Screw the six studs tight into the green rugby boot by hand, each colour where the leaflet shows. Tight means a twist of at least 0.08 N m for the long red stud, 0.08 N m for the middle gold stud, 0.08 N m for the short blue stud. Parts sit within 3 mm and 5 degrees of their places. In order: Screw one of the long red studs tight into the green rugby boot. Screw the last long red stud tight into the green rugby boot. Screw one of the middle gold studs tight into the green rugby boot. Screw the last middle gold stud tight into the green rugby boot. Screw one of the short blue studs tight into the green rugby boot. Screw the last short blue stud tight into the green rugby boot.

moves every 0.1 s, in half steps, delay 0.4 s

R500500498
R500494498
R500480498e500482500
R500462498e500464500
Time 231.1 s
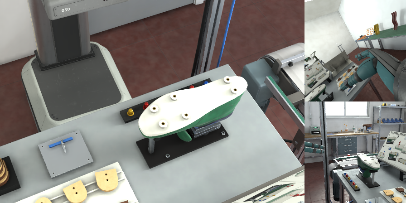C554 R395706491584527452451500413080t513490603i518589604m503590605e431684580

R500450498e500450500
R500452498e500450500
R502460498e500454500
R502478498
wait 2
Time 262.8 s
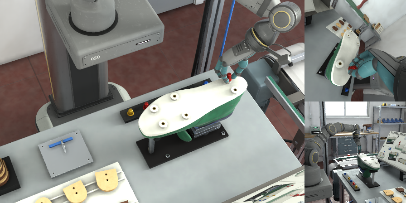C554 R560754455500600500403500477010t513527604i520548605m505551606e520703509

R498498500500370500500t500499500i500506500m500502499
R498498500500370500500i500502500
R500498502500370500500
R498498500500372500500i500499500
R498498500500384498500
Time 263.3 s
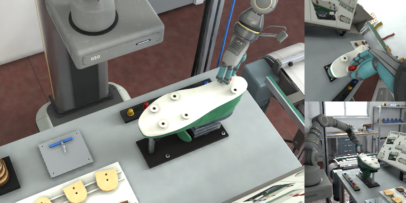C554 R560754455500600500451500413022t512521604i520556605m505557606e504684520

R498498498500396498500
R498498498500404498500e454492467
R496498496500410498500
R496496494500414498500e469502452
R498498496500410498500
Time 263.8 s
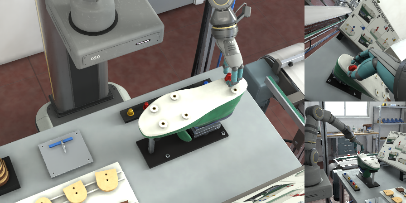C554 R560754456499600501546501411022t512522604i520557605m505557605e486675518

R500498496500398498500
R500496498502384498500
R500496498502376498500
R500496498502372498500
R498498498502370498500
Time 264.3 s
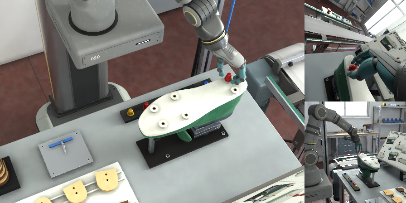C554 R560755456498600500593501463021t512522604i520557605m505557605e480676507

R498498496504370498500
R496500496504370500500
R496502496502382500500
R496502498502422500500
R496500498500464500500
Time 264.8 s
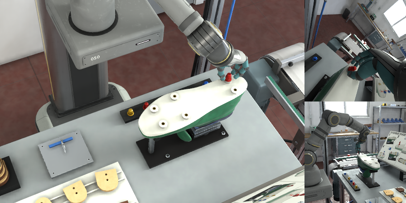C554 R560754456500600499582501557021t512522604i520557605m505557605e485688486

hold
hold
hold
Rt500503500i500497500m500497500
Rt500504500i500496500m500496500
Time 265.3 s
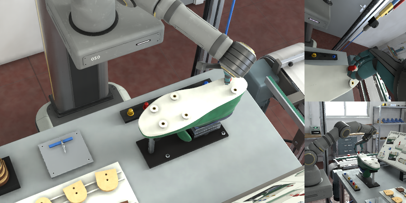C554 R560754456500600500530500595021t512522604i520557605m505557605e495701479

Rt500504500i500496500m500496500
Rt500504500i500496500m500496500
Rt500504500i500495500m500496500
Rt500504500m500496500
Rt500499500i500495500m501500500
Ri500495500
R498500500t500505499i500499499m500498499
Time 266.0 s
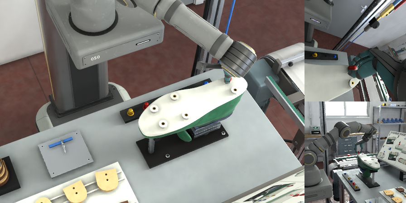C554 R560754456500600500530500595012t513527604i520551605m505552605e495701479

Rt501511497i499498498m499495498
R500500500500510500500t501509498
R500500500500550500500t501509497i499496499m500495498
R502500500500592500500t501509497m500494498
R500498502500620500500m500495498
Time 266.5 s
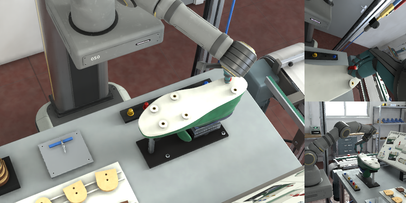C554 R560754456500600500530500595009t513528604i520548605m505551605e495701479

R500498502500628500500t500511497m500494498
R500500500500630500500t501513496
R500500500500628500500t502514495i499496498m500493497
R500500500500624500500m499493497
R500502500500618500500
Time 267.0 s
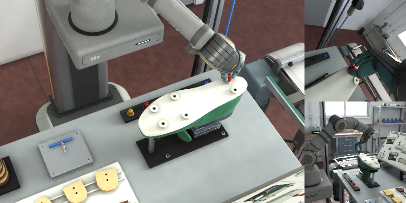C554 R560754456499600500583501556008t512528604i520546605m505550605e483686488

R500502500500608500500t503513496i499497499m499492496
R500500500500596500500
R500500500500588500500e523494552
R502500500500586502500
R502500500498590502500e541504541
